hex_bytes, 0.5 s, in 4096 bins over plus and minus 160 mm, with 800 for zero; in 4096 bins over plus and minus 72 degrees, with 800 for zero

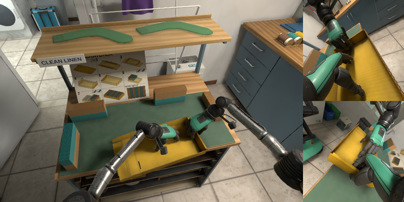R 225 754 453, 0 100 1, -94 0 -33, 6, tips 15 38 123, 21 59 125, 4 60 123, -12 60 120, -27 61 109. L 81 753 404, 1 100 0, -87 1 -50, 96, tips 15 12 123, 21 -105 124, 4 -99 126, -12 -107 122, -28 -104 103. Base. Camera 1643, 0 74 67, 100 -1 0

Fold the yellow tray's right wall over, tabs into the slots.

8458568248087FB819DBD7E570384780B8B78277FF86280D7FF86280C7FF8238008008008008008008000008008008008008008007F77B27E9800800800800800800800800800
